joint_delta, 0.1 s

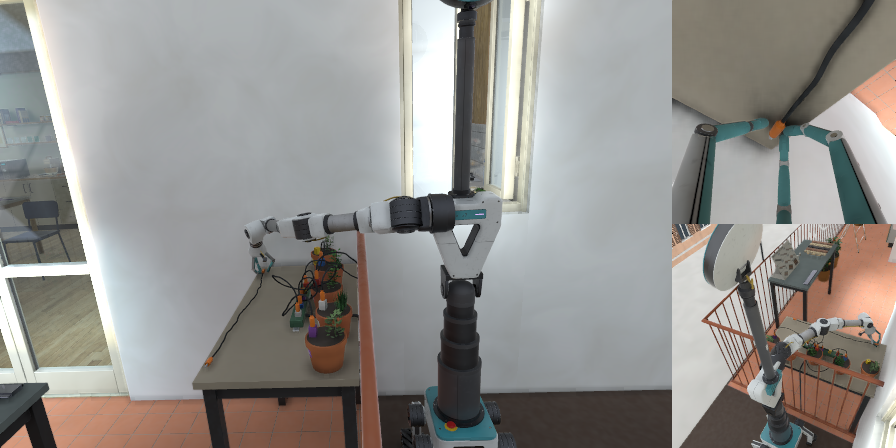R joints 122 108 65 40 80 53 122, -485 -866 13, -49 -11 -86, 12 -99 5, 18, tips 0 -34 199, 5 3 199, -6 4 199. Torso joints 336. Base. Camera 1339 -369 746, -96 -6 -27, -4 100 -6

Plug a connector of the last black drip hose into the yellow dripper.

R500504500494501501504495t500504500i497499500m503499500 B500500500
